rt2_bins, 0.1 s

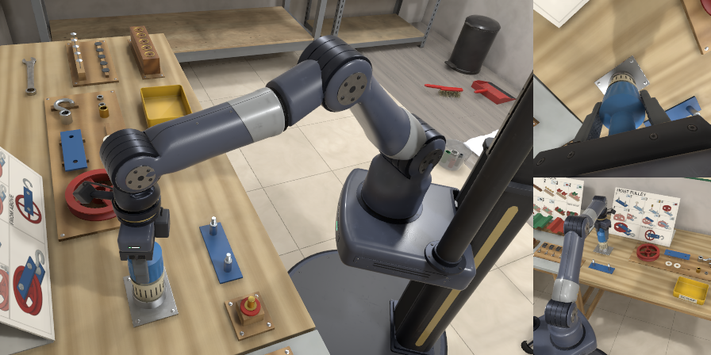R 518 407 911, 0 0 -100, 27 -96 0, 57. Base. Camera 292 831 1543, 7 -74 -67, -98 -19 10

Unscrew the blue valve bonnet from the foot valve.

0 128 128 128 128 128 141 145 128 128 128
